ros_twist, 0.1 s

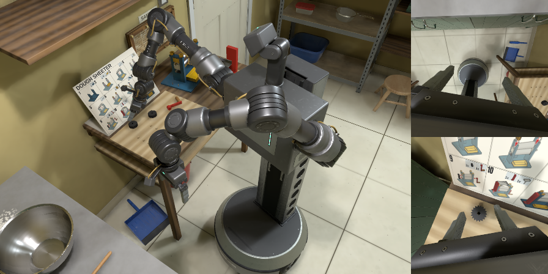R 339 -659 89, 36 -34 -87, -68 -74 1, 64. L 528 7 328, 0 0 -100, 0 -100 0, 110. Base. Camera 810 558 1213, -42 -54 -73, -75 65 -5

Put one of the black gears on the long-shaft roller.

right_twist: {linear: {x: 0.009, y: -0.002, z: -0.002}, angular: {x: 0.02, y: 0.04, z: 0.02}}
right_gripper: {position: 0.064}
left_twist: {linear: {x: 0.000, y: 0.000, z: 0.000}, angular: {x: 0.00, y: 0.00, z: 0.00}}
left_gripper: {position: 0.110}
cmd_vel: {linear: {x: 0.000, y: 0.000}, angular: {z: 0.00}}
